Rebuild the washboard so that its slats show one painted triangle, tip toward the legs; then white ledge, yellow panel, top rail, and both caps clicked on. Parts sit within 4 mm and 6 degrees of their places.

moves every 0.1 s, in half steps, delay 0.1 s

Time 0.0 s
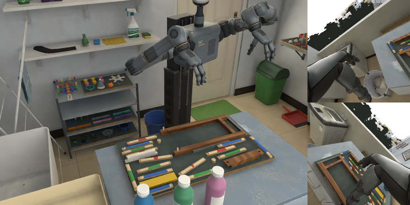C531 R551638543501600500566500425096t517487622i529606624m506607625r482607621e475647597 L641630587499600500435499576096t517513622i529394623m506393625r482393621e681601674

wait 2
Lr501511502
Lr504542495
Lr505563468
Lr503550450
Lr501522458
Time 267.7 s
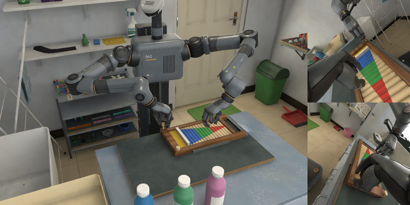C531 R513692526501600500598499522013t517533623i525563624m506561624r487542557e405648545 L574689520498600499594502534029t517476623i526430625m506431625r487460567e630612603

R498500500 L522502521
R500500500500500500500 L508500505
hold
hold
hold
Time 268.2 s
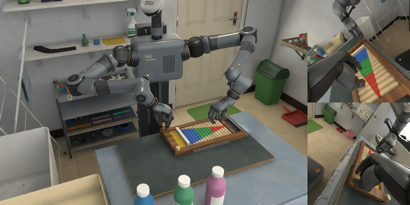C531 R513693527501600500597499525013t517533623i525563624m506561624r486542556e405648545 L580689526498600499593502536029t517476623i526430625m506431625r487460567e631611610

R500504498t501507498i500496500m500497499
R500508494t501508498 L500500500500498500500
R500514496m500496499
R500518500t501509498i500495499
Rm500495499
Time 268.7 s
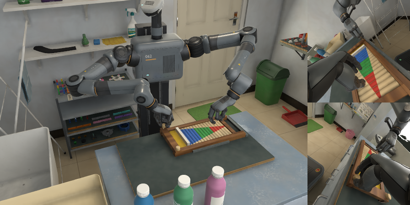C531 R513695526501600500597499525012t517533623i525563625m506561624r486542556e405649545 L580689525498600500593502536029t517476623i526430625m506431625r487460567e631611610

R500502500
R500500500
R500500500
hold
hold
R500502500t501514495i499492497m500494497
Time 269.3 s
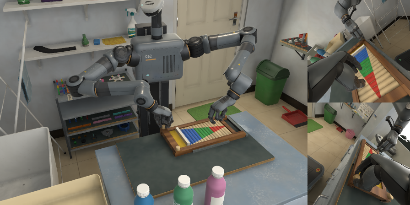C531 R513696526501600500597499524012t517533623i525562625m506560625r486542556e405650545 L580689525498600500593502536029t517476623i526430625m506431625r487460567e631611610

R500504500t502517494i499491497m500492496
R500506500t502518494i499490497m500491496
hold
R500504500m500492497
hold
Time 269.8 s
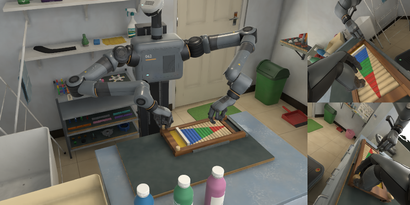C531 R513697526501600500597499524010t517534623i525562625m506560624r486542556e405650545 L580689526498600500593502536029t517476623i526430625m506431625r487460567e631611610

hold
Rt503521492i499489496m500490496
Rt503522492
R500508500
R500512502
R498516502
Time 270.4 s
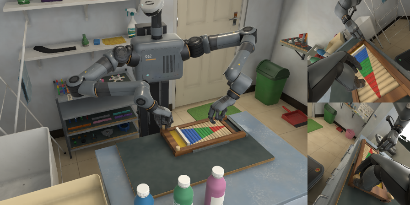C531 R513697526502600500597498524010t517534623i525561624m506559624r486542556e405650545 L580689526498600500593502536029t517476623i526430625m506431625r487460567e631611610

R498518500
R500518500
R500516500
R500508500
R500500500
R500496500 L500500498
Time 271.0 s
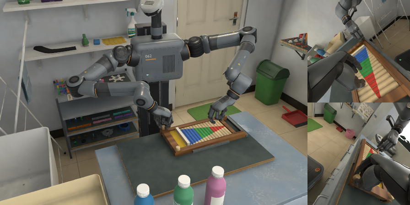C531 R513697526502600500597498524010t517533623i525561624m506559624r486542556e405650545 L580689526498600499593502536029t517476623i526430625m506431625r487460567e631611610

R500492500
hold
R500494502
hold
Rt503520493m500491496
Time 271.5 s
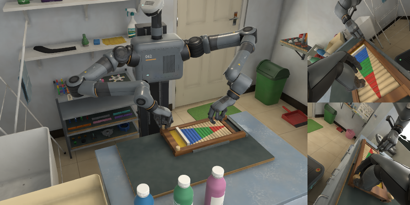C531 R513697526501600501597499524010t517534623i525562624m506559625r486542556e405650545 L580689525498600500593502536029t517476623i526430625m506431625r487460567e631611610

R500496500i499490497
hold
Rt502515495i499492498m500494497
R500500500t500505499i500497499m500498499
R500504500t500499500i500500499m500501500
Rt500498500i500501500
R500500500t500498500i500502500m500502500
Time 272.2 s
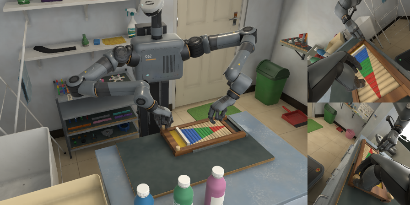C531 R513697526501600500597499524013t517532624i525563624m506560625r486542556e405650545 L580689526498600500593502536029t517476623i526430625m506431625r487460567e631611610

R500478500t500498500i500502500m500503500
R500452500t500494500i501505500m500507500r500499502
R496428498t500493500i501506500m500508500r500499505
R489418493500498500500i500504500r500499505
R466436474500494500500r500499506
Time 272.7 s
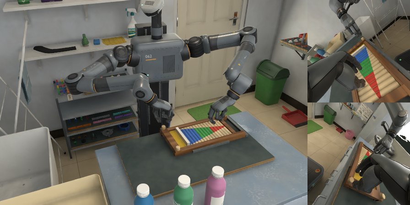C531 R513685525501600500597499525027t517525624i526569625m506568625r487541560e405646544 L580689525498600500593502536029t517476623i526430625m506431625r487460567e631611610

R439462456500492500500r500499505
R424484445502490500500r500499504
R420496442502490502500
R418500442500490502500r500500501
R422502443500490502500
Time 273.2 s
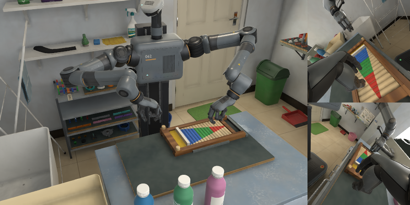C531 R495677512502600500594498533029t517524623i526570625m506570625r487540566e399639549 L579689525498600500593502536029t517476623i526430625m506431625r487460567e631611610

R437502454500492502500
R456500467500494502500
R477500484
hold
R500500500
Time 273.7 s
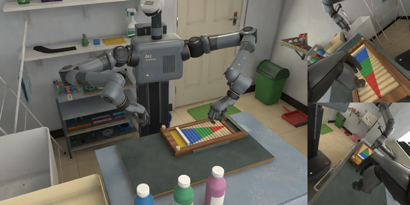C531 R483677503501600500592499538029t517524623i526570625m506570625r487540566e397638551 L580689525498600500593502536029t517476623i526430625m506431625r487460567e631611610

hold
hold
hold
L500472500
L502442504
L506426522
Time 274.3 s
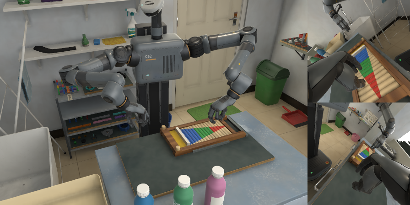C531 R483677503501600500593499538029t517524623i526570625m506570625r487540566e397638551 L580687525498600500593502536029t517476623i526430625m506431625r487460567e631611611

L511428547
L521454575
L529484592502500500500
L526498584
L518502563
